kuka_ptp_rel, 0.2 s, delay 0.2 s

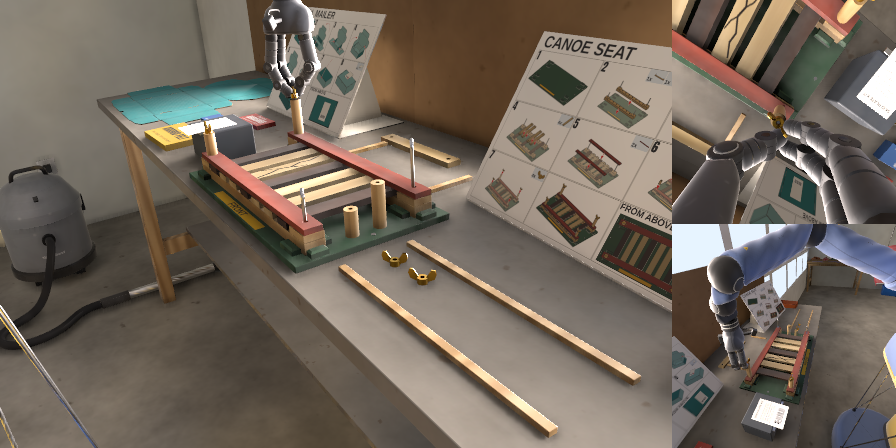R joints 115 -1 -112 80 -72 28 50, 791 188 971, -1 0 -100, -51 86 0, 0, tips 0 -7 175, 15 8 177, -15 5 176. Torso joints 594. Base. Camera 256 -957 1244, 42 80 -43, 86 -50 -8

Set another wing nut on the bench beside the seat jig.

PTP_REL {A1 2.41, A2 -0.56, A3 -3.06, A4 1.97, A5 4.24, A6 1.83, A7 -20.77}
SET_thumb({thumb_x 0.0, thumb_y 1.9, thumb_z -1.2})
SET_index({index_x 0.0, index_y -1.6, index_z -1.1})
SET_middle({middle_x 0.0, middle_y -1.3, middle_z -0.7})
